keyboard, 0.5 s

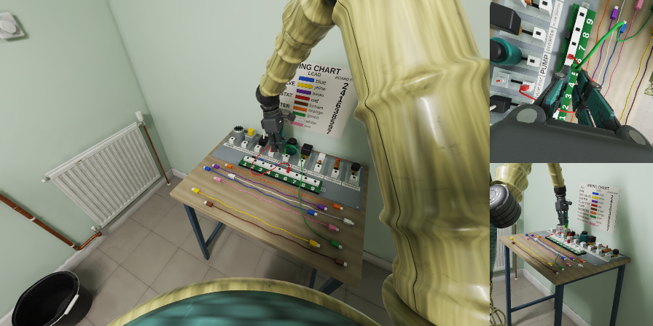R 145 517 637, 27 95 -16, -46 -2 -89, 15. Base. Camera 684, 0 69 72, 100 0 0

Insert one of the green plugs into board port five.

> d2 f42 w1 x7
